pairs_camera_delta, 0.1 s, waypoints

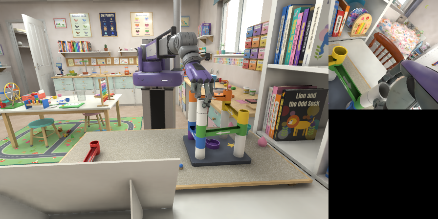R 132 -26 581, 1 95 30, 33 28 -90, 29, tips 15 25 122, 24 70 123, 7 70 123, -8 29 65, -17 31 57. Base. Camera 415, -2 -95 -30

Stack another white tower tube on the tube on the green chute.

position x=+0 y=+4 z=+1 rotation rx=+0.1 ry=+0.4 rz=-0.7 grip=-14 thumb thumb_x=+0 thumb_y=+7 thumb_z=-1 index index_x=-1 index_y=-5 index_z=-1 middle middle_x=+0 middle_y=-4 middle_z=-1 ring ring_x=+0 ring_y=+0 ring_z=-1 little little_x=+1 little_y=+0 little_z=+0 | base forward=+0 left=-1 turn_left=+0.0
